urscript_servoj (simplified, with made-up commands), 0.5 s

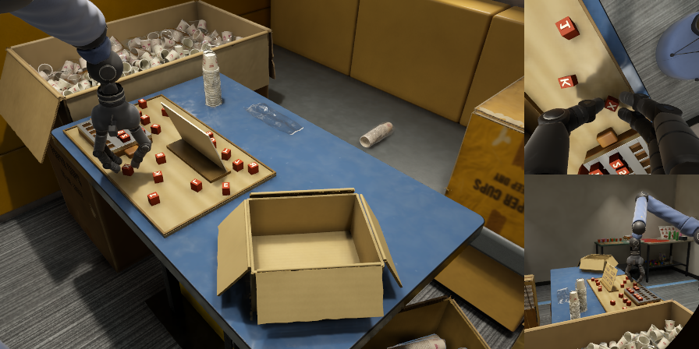R joints 9 123 -28 129 -56 15 18, 423 -621 805, 0 2 -100, -27 96 2, 23, tips 0 -24 176, 15 22 178, -15 22 178. Torso joints 485. Base. Camera -432 -1117 1492, 77 13 -62, 16 -99 0
servoj([0.1605, 2.1384, -0.4858, 2.2578, -0.9810, 0.2696, 0.3062])
rq_move(217)
set_thumb([0.000, -0.024, 0.176])
set_index([0.015, 0.022, 0.178])
set_middle([-0.015, 0.022, 0.178])
set_torso([0.485])
set_base([0.000, 0.000, 0.0000])

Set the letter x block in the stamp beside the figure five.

servoj([0.1479, 2.1188, -0.4920, 2.2590, -0.9761, 0.2418, 0.3078])
rq_move(228)
set_thumb([0.000, -0.022, 0.177])
set_index([0.015, 0.016, 0.178])
set_middle([-0.015, 0.021, 0.178])
set_base([0.000, 0.000, 0.0003])
